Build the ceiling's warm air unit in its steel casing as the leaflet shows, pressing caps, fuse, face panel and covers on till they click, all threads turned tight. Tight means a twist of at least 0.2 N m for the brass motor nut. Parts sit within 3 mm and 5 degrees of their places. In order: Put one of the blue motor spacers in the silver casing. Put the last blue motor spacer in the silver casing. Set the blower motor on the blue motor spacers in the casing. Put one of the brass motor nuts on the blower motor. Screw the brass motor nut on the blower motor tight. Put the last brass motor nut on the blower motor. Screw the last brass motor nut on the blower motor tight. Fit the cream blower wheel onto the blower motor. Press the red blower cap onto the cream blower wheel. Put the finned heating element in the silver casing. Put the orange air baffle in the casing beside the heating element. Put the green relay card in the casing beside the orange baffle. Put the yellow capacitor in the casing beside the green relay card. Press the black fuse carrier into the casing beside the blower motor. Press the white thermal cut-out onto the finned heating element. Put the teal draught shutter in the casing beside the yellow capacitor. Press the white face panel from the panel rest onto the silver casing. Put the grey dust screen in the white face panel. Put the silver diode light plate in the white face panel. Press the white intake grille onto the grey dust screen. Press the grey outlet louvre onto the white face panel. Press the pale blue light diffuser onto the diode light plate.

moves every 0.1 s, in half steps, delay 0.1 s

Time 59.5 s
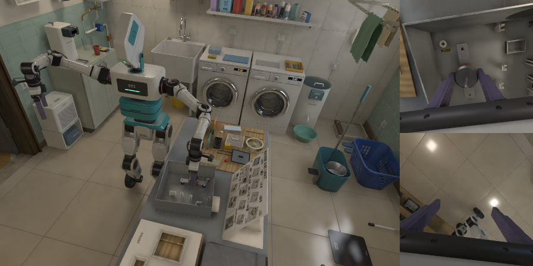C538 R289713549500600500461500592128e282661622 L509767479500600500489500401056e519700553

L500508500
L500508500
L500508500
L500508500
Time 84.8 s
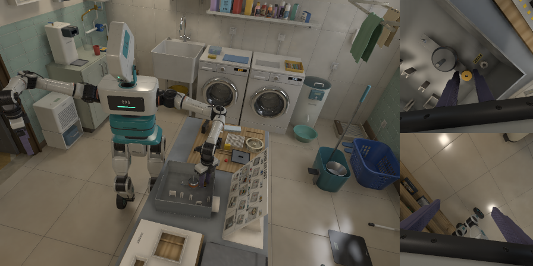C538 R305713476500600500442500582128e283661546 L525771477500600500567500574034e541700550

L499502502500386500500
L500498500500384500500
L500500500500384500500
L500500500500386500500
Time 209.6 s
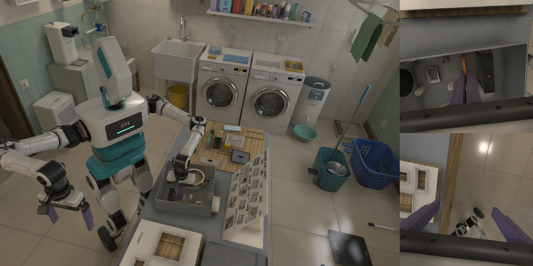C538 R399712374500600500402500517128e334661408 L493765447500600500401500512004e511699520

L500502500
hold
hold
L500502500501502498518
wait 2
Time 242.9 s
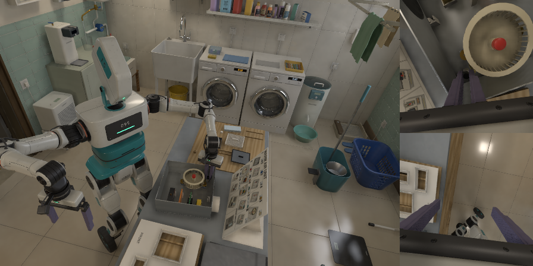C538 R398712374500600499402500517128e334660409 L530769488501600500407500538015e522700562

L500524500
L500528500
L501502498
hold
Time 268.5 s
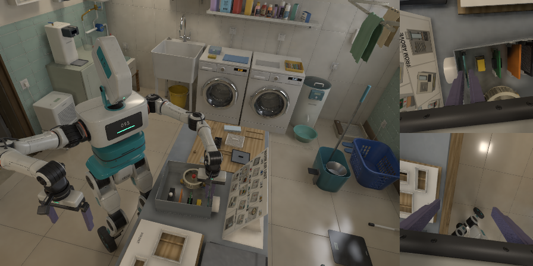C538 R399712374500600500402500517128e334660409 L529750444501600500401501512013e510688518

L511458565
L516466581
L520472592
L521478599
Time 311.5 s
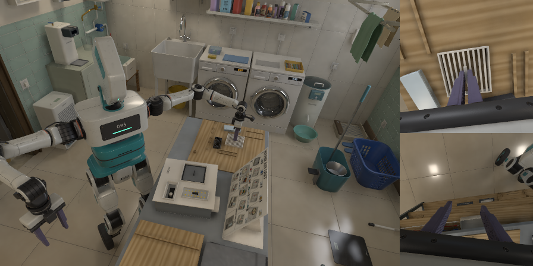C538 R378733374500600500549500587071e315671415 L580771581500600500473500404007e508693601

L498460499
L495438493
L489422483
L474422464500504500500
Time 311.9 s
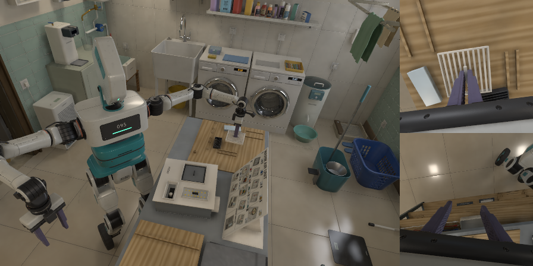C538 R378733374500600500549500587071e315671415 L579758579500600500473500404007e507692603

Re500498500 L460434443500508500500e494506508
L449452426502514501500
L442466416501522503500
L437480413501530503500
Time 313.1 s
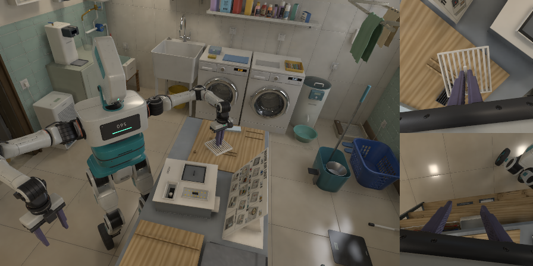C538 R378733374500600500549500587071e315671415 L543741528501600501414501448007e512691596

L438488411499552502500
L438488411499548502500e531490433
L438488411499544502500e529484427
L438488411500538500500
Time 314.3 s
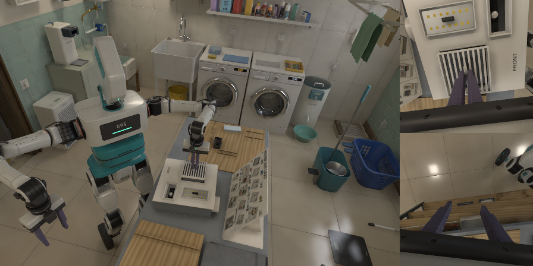C538 R378733374500600500549500587071e315671415 L509742479500600500401500512007e526688551

Le500494504
hold
hold
L502500501
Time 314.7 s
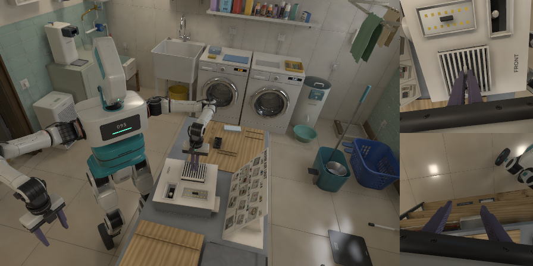C538 R378733374500600500549500587071e315672415 L509743479500600500401500512007e526688551

L503504499
L503510499
L502512501
L500510500
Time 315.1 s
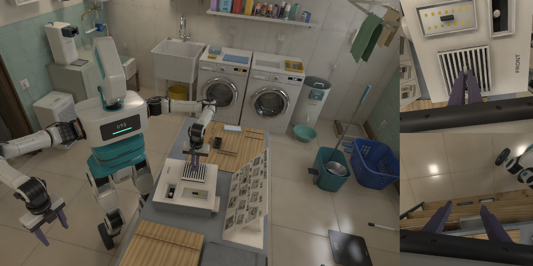C538 R378733374500600500549500587071e315671415 L509745479500600500401500512007e526689551

L500510500
L500512500
L500512500
L500510500
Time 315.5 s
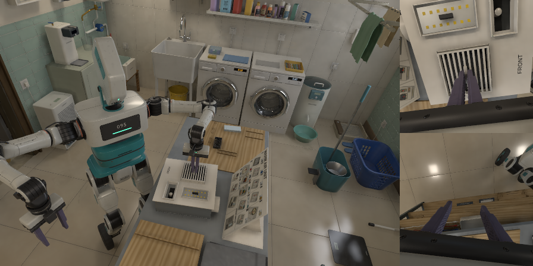C538 R378733374500600500549500587071e315671415 L509747479500600500401500512007e526690551

L500516500
L500520500
L500526500
L500530500
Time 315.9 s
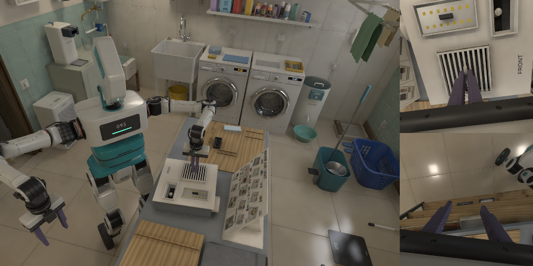C538 R377733374501600500549500587071e315671415 L509747479500600500401500512007e526690551

L503500499
hold
hold
hold
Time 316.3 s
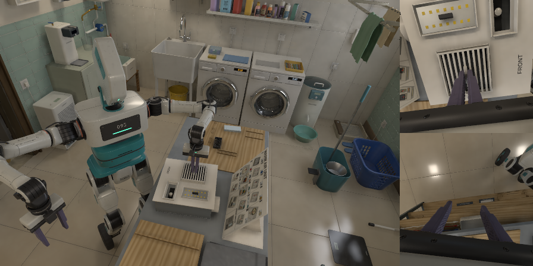C538 R378733374500600500549500587071e315672415 L509747479500600500401500512007e526690551

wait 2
L500500500500500500540
L500500500500500500540
L500500500500500500540
L500500500500500500540
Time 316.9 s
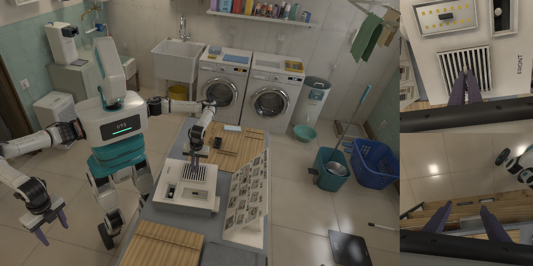C538 R378733374500600500549500587071e315671415 L509747479500600500401500512015e526690551

L500500500500500500526
hold
hold
hold
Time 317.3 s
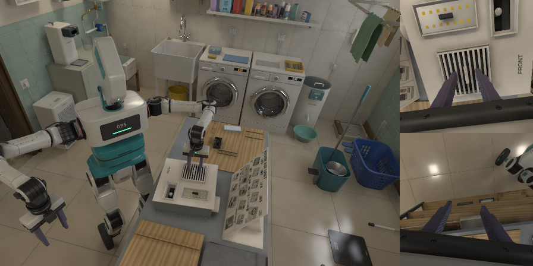C538 R378733374500600500549500587071e315671415 L509747479500600500401500512047e526690551

hold
hold
L500494500
L501480503
L508472515
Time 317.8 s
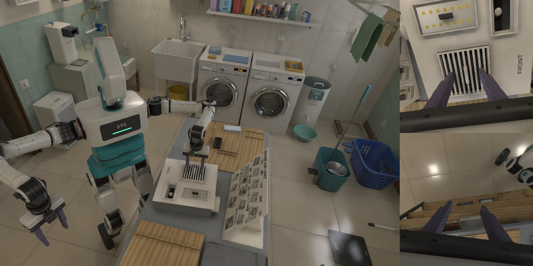C538 R378733374500600500549500587071e315671415 L509747479500600500401500512063e526690551

L518476539
L526486563
L534496581500502500500
L539504590
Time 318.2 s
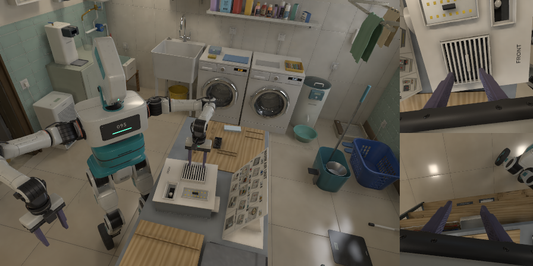C538 R378733374500600500549500587071e315671415 L513742487500600500401500512063e526689560

L539510593
L539512593502502501500
L539512593
L539512593503502499500
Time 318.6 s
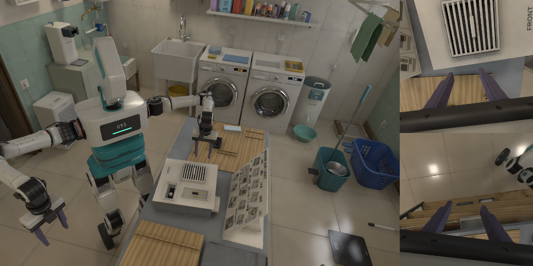C538 R378733374500600500549500587071e315671415 L521743507500600500401500514063e520691581

L541512594503504499500
L541512594
L539512593500502500500
L539512593500502500500e450504562
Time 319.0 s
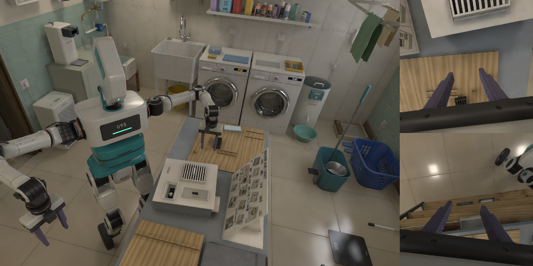C538 R378733374500600500549500587071e315671415 L530746528500600500401500516063e510692599

L539512593e453506552
L539514593503502499500e454506544
L539516593e457502539
L540520591500502500500e460502533
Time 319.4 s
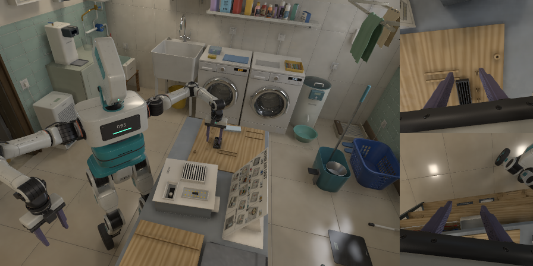C538 R378733374500600500549500587071e315672415 L539749548500600500402500518063e499693611

L538528587500502500500e466502527
L531534575e474502520
L523540555e482502513
L515542535
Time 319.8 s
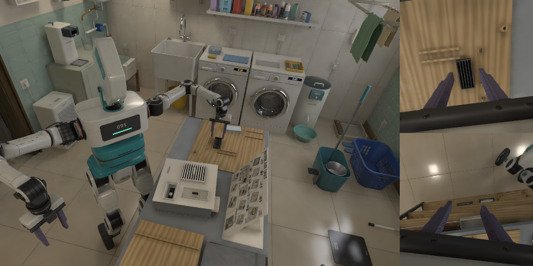C538 R378733374500600500549500587071e315672415 L547755567499600500402499519063e491694617

L508536515
L503526504
L500512500
hold
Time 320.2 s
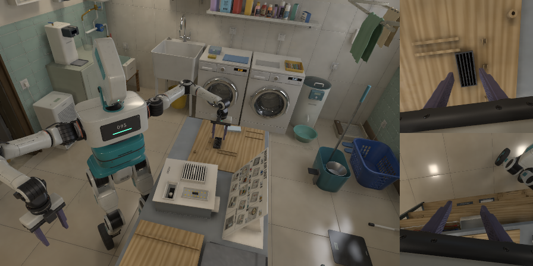C538 R378733374500600500549500587071e315672415 L549763572500600500402500519063e490693617

hold
L500510500
L500522500
L497530501
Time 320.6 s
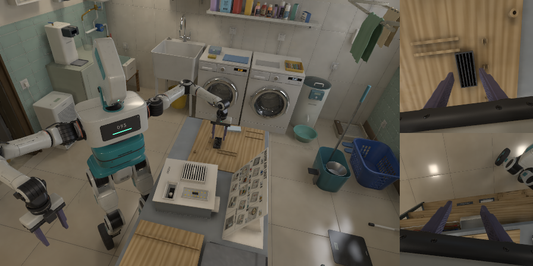C538 R378733374500600500549500587071e315672415 L549765572500600500402500519063e490693617

L497534501
L500530500
L500520500
L500510500
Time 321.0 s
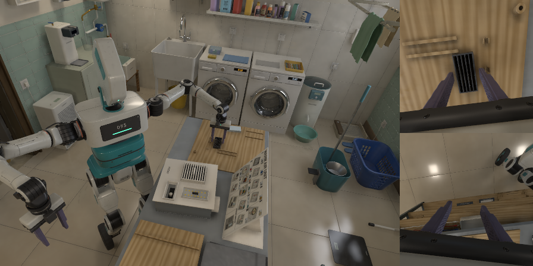C538 R378733374500600500549500587071e315672415 L549771572500600500402500519063e490693617

hold
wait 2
L500500500500500500460
L500500500500500500460
L500500500500500500460
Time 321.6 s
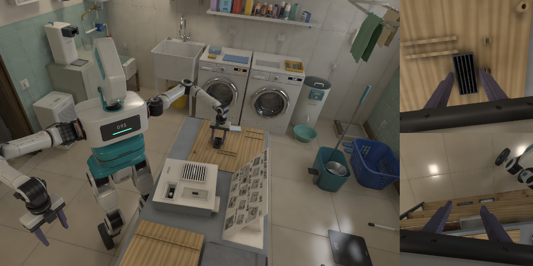C538 R378733374500600500549500587071e315672415 L549772572500600500402500519063e490693617

L500500500500500500460
L500500500500500500490
L500500500500500500490
L500500500500500500490
hold
L500490500
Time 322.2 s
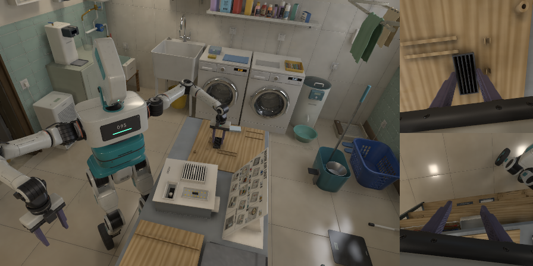C538 R378733374500600500549500587071e315672415 L549772572500600500402500519049e490693617

Re498500499 L500472500e494506503
L500448500e493506505
L501424498e495502504
L494414490500500500500
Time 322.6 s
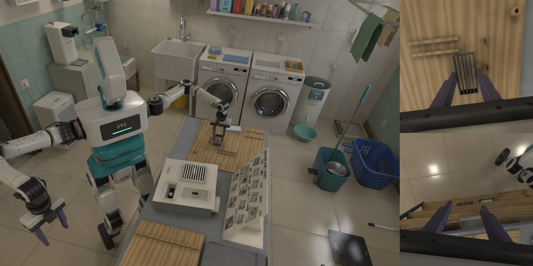C538 R378733374500600500549500587071e315672415 L549761572500600500402500519049e489694618

L486416475
L473428452
L462444430
L454460415
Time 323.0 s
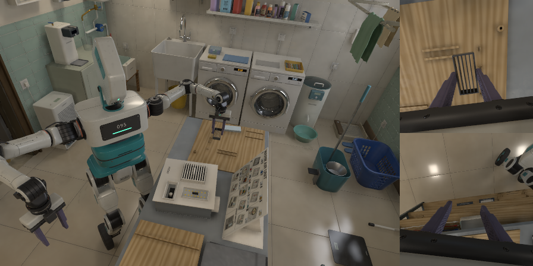C538 R378733374500600500549500587071e315672415 L545746564501600500402501519049e491693617

L451474409500498500500e543502470
L447484407e543502466
L448490405499498502500e549498458
L446492404e552496448
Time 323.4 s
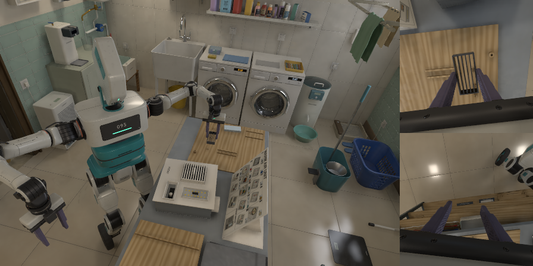C538 R378733374500600500549500587071e315672415 L532741542501600501402501517049e502693608

L448494405
L448492405497498501500
L448492405
L448492405499498502500
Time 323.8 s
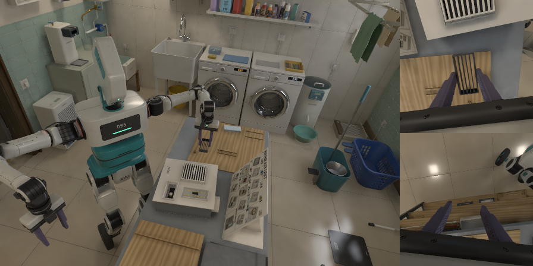C538 R378733374500600500549500587071e315672415 L522739523501600500401501516049e511692597

L448492405
L448492405498498499500e539490403
L448492405498498499500e532486399
L448492405e524486393
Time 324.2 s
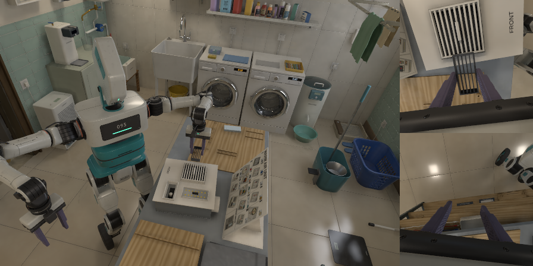C538 R378733374500600500549500587071e315672415 L509737500501600501401501515049e524689570

L448492405499498502500e515488388
L448492405e507490391
L448492405498498499500e497484393
L448494405498498499500
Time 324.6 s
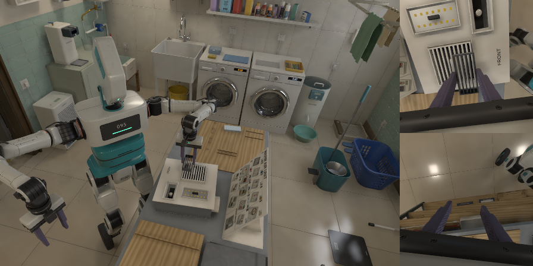C538 R378733374500600500549500587071e315672415 L499736481500600501401500514049e526687551

L448494405
L448498405497498501500
L449504408
L455518418
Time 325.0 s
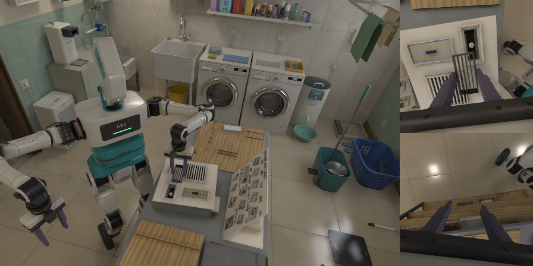C538 R378733374500600500549500587071e315672415 L487735461500600501401500512049e522684528

L464532434
L479540458
L491538482
L499528497
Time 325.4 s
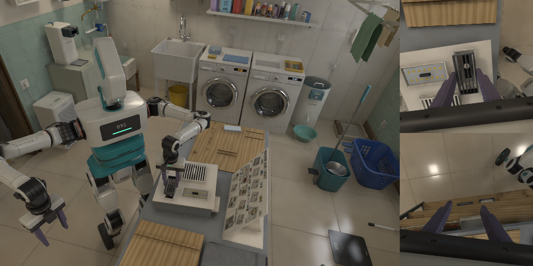C538 R378733374500600500549500587071e315672415 L480743448500600501401500512049e515687513

L502512501
hold
hold
L500502500
L499506502
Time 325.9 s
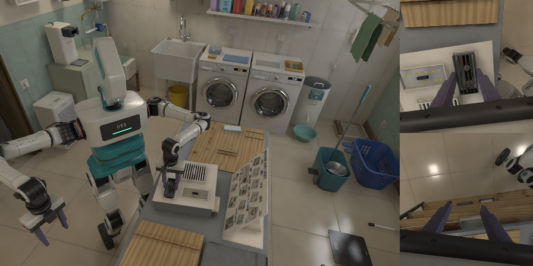C538 R378733374500600500549500587071e315672415 L480745448500600500401500512049e516688513

L499510502
L499512502
L500512500
L500510500
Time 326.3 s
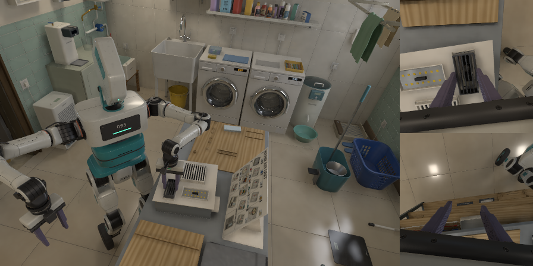C538 R378733374500600500549500587071e315672415 L480747448500600500401500512049e516689514

L500510500
L500512500
L500512500
L500514500
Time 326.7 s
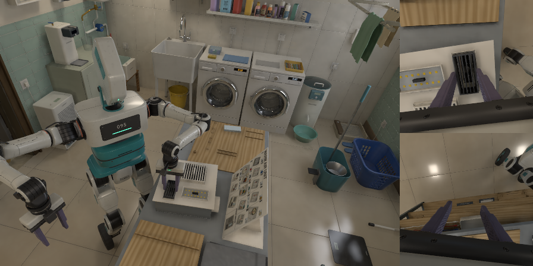C538 R378733374500600500549500587071e315672415 L480749448500600500401500512049e516690514

L500520500
L500524500
L500528500
L501500498
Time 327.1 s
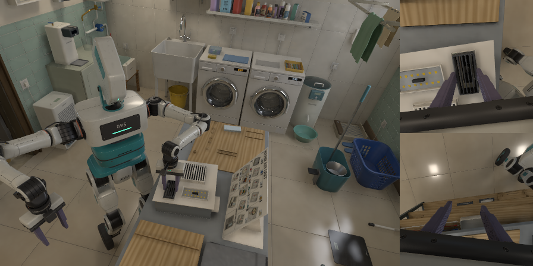C538 R378733374501600500549500587071e315672415 L480749448500600500401500512049e516691514

hold
hold
hold
hold
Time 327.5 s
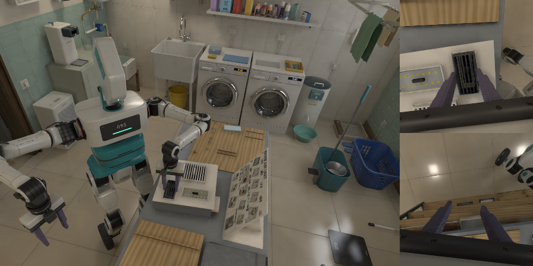C538 R378733374500600500549500587071e315672415 L480749448500600500401500512049e516690514

hold
L500500500500500500523
hold
hold
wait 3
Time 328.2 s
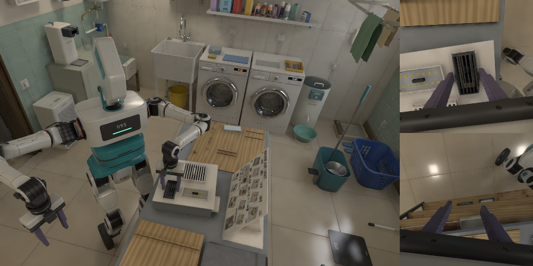C538 R378733374500600500549500587071e315672415 L480749448500600500401500512072e516690514

L500496500
L502480501
L505462507
L516452529
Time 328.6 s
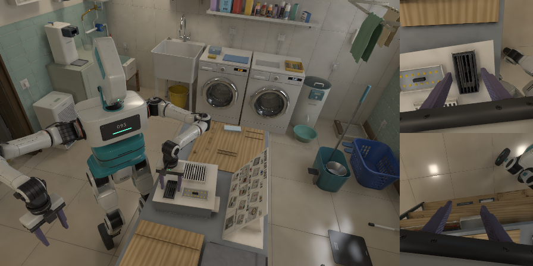C538 R378733374500600500549500587071e315672415 L480747448500600500401500512072e516690514

L531454552502498501500
L545470573502494501500
L553486589500490500500
L555498594500488500500
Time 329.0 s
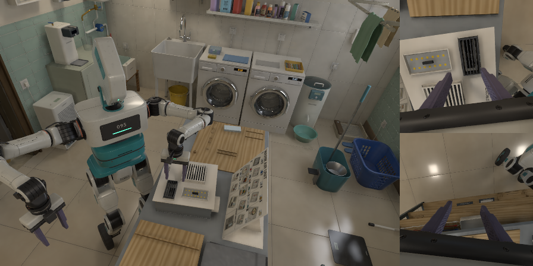C538 R378733374500600500549500587071e315672415 L487738459500600500401500510072e521686524

L555506594503484499500
L556512592503478499500
L556512592502476501500
L555512594502474501500
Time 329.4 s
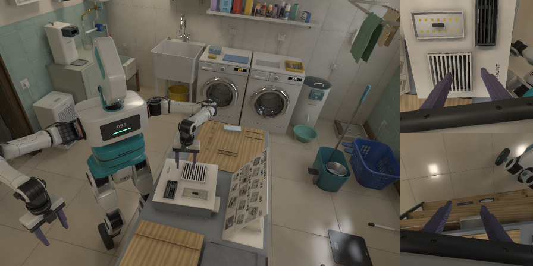C538 R378733374500600500549500587071e315672415 L500739482500600500400500495072e526689554

L555512594503472499500
L556512592503468499500
L556512592502466501500
L556512592500466500500
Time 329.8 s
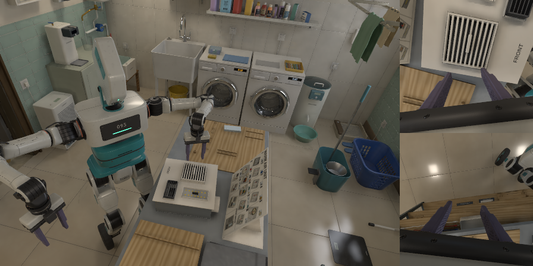C538 R378733374500600500549500587071e315672415 L511741500500600500403500476072e523691572

L556510592501464498500
L556510592503464499500
L556512592502462501500
L556512592500462500500
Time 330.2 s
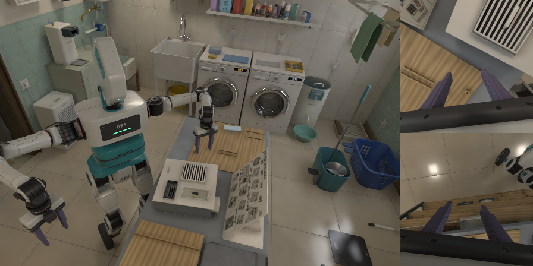C538 R378733374501600500549500587071e315672415 L523744520500600500413500451072e514692593

L556510592501462498500e452504561
L556510592503462499500e456504549
L556512592503462499500e459504544
L556512592501462498500e461502536
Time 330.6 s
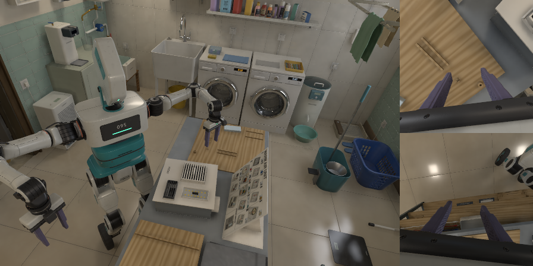C538 R378733374500600500549500587071e315672415 L536746541499600500431500427072e503692607

L557510593501464498500e466502530
L556510592501466498500e473500522
L556512592501468498500e477500517
L556512592501468498500e486500510
